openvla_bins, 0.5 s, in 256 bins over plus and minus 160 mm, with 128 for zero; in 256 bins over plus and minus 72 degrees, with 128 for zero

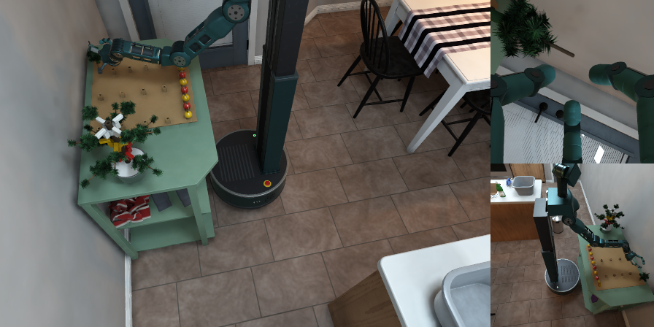R -707 -559 1564, -73 -48 48, -4 -68 -73, 38, tips 0 -28 153, 24 14 153, -23 14 152. Base. Camera 2048, 2 -53 -85

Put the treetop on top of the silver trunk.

127 148 160 128 128 128 66 128 128 128 128 128 128 128 128 128 128 128 128
